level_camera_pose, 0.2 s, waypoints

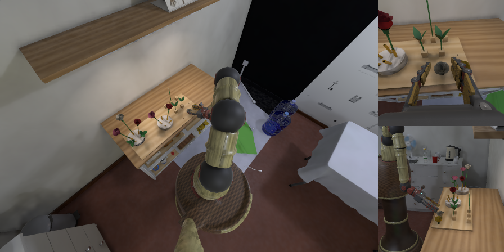R 23 988 731, -57 55 61, 73 0 68, 59. Base. Camera 1093, 0 87 50, 100 0 0
R506747433443555561573500568059 B500500500

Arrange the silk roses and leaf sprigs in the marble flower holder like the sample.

R506748433443555561573500568059
